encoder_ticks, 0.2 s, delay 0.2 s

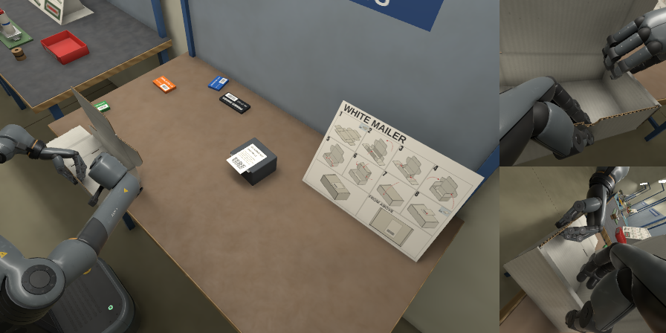R joints 12 60 -44 106 -86 39 88, 416 -103 945, 36 14 -92, -17 98 8, 44, tips 17 17 124, 26 77 124, 6 77 125, -15 77 121. L joints -30 23 -41 123 11 -37 50, 327 6 907, -9 -71 -70, -99 -1 14, 0, tips 16 -35 123, 23 -47 124, 6 -51 124, -13 -50 118. Torso joints 816. Base. Camera 285 -877 1811, 42 46 -78, 74 -68 0
2182,2731,1546,3249,1064,2497,3049,44,17,17,124,26,77,124,6,77,125,-15,77,121,1707,2310,1587,3450,2178,1630,2612,0,16,-35,123,23,-47,124,6,-51,124,-13,-50,118,816,0,0,2048

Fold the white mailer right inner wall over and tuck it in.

2294,2765,1522,3239,1074,2663,3264,50,17,14,124,26,80,124,6,79,125,-15,80,121,1708,2310,1587,3449,2180,1630,2612,0,23,-69,107,22,-22,108,6,-50,123,-13,-48,117,816,0,0,2048
